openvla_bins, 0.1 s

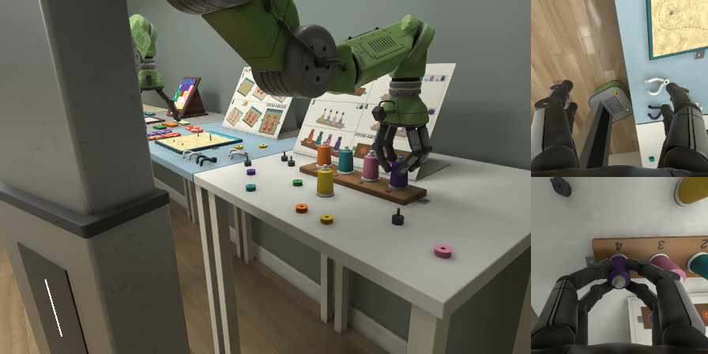R 288 -23 754, 5 95 31, -59 -22 77, 15, tips 19 -16 145, 18 15 145, -18 15 145, -18 -16 145. L -351 -180 1093, 5 95 32, 91 -17 37, 126, tips 18 74 147, 18 -74 147, -18 -74 147, -18 74 147. Base. Camera 297, -5 -95 -32

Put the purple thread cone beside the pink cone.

125 119 127 128 128 128 38 128 128 128 128 128 128 128 128 128 128 128 128 128 128 128 128 128 128 255 128 128 128 128 128 128 128 128 128 128 128 128 128 128 128
